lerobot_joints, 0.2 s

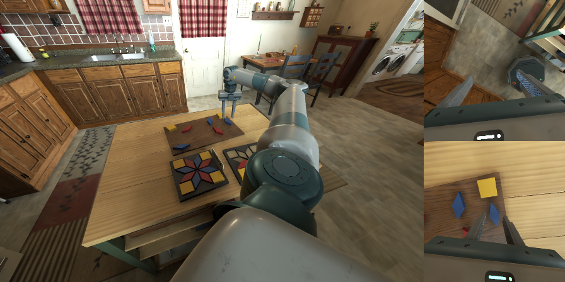R joints 89 89 -88 70 -90 90 36, 422 -805 62, -1 0 -100, -81 -59 0, 49. L joints 2 113 17 126 120 -90 39, 377 438 259, 0 0 -100, 0 -100 0, 128. Torso joints 605. Base. Head -59 41. Camera 97 -73 538, 39 -64 -66, -85 -52 0
{"right_j1.pos": 88.6, "right_j2.pos": 88.7, "right_j3.pos": -88.3, "right_j4.pos": 70.2, "right_j5.pos": -90.3, "right_j6.pos": 90.5, "right_j7.pos": 35.6, "right_grip.pos": 38, "left_j1.pos": 1.7, "left_j2.pos": 113.4, "left_j3.pos": 16.9, "left_j4.pos": 125.8, "left_j5.pos": 119.6, "left_j6.pos": -90.4, "left_j7.pos": 39.2, "left_grip.pos": 100, "t1.pos": 604.7, "forward.pos": 0.0, "left.pos": 0.0, "turn_left.pos": 0.0, "pan.pos": -58.5, "tilt.pos": 40.9}

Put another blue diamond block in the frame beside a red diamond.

{"right_j1.pos": 87.5, "right_j2.pos": 88.8, "right_j3.pos": -89.0, "right_j4.pos": 70.5, "right_j5.pos": -89.6, "right_j6.pos": 88.7, "right_j7.pos": 35.7, "right_grip.pos": 38, "left_j1.pos": 1.7, "left_j2.pos": 113.4, "left_j3.pos": 16.9, "left_j4.pos": 125.8, "left_j5.pos": 119.6, "left_j6.pos": -90.4, "left_j7.pos": 39.2, "left_grip.pos": 100, "t1.pos": 604.7, "forward.pos": 0.0, "left.pos": 0.0, "turn_left.pos": 0.0, "pan.pos": -58.5, "tilt.pos": 40.9}
